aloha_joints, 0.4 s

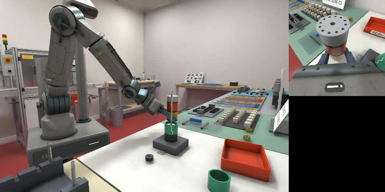R joints -4 27 49 131 10 -23 -32, 408 425 79, 41 70 -58, 86 -51 0, 49. Torso joints 452. Camera 903 -82 286, -80 57 -16, 58 81 -1
[-0.068, 0.469, 0.863, 2.278, 0.183, -0.404, -0.551, 0.44, 0.452]

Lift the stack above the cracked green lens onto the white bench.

[-0.210, 0.575, 0.773, 2.294, 0.238, -0.557, -0.595, 0.35, 0.452]
